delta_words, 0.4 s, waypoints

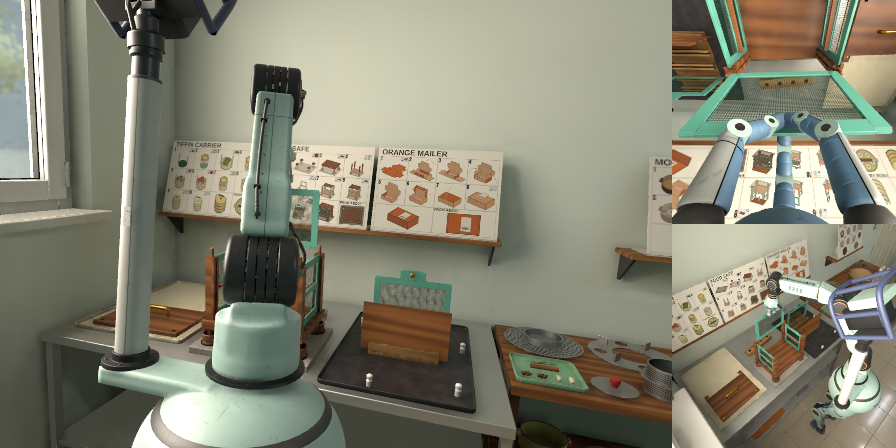R -165 77 1242, 4 99 17, -71 -9 70, 0, tips 0 -6 145, 5 3 145, -11 7 146. Base. Camera 533, 1 14 99, 100 -5 0

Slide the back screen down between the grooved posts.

R down 10 tipaway 0 open 18t500518488i476487481m526485480 B500501500
